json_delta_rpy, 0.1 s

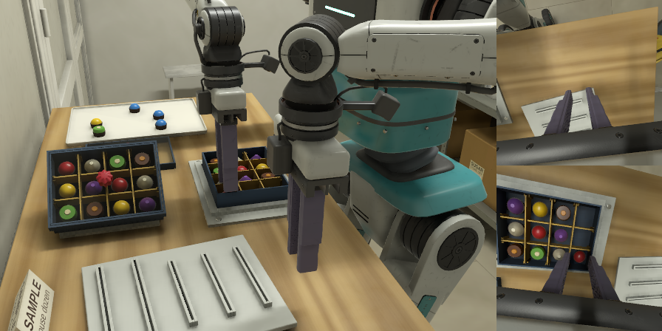R 383 56 51, 2 13 -99, 15 98 13, 37. L 385 339 87, 0 0 -100, 16 99 0, 28. Base. Camera 647 807 475, -33 -83 -45, -93 37 0

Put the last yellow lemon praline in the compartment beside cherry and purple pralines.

{"right": {"position": {"x": 1.3, "y": -4.8, "z": 8.0}, "rotation": {"roll": 0.0, "pitch": 0.0, "yaw": 0.5}}}
